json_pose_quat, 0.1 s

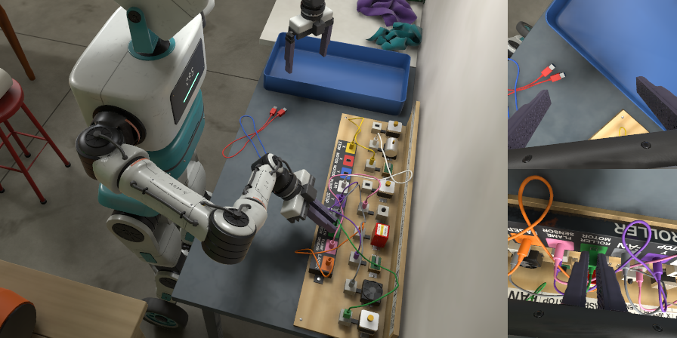R 536 -81 63, 71 -1 -70, 2 100 0, 12. L 358 419 178, 0 0 -100, 64 77 0, 128. Base. Camera 485 -725 1124, -15 58 -80, 97 26 1
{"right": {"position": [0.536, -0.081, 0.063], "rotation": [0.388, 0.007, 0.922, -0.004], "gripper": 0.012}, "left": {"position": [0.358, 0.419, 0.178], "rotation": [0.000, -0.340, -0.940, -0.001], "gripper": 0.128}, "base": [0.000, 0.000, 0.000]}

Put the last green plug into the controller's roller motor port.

{"right": {"position": [0.532, -0.081, 0.046], "rotation": [0.371, 0.007, 0.929, -0.004], "gripper": 0.000}, "left": {"position": [0.359, 0.419, 0.178], "rotation": [0.001, -0.340, -0.940, -0.001]}}
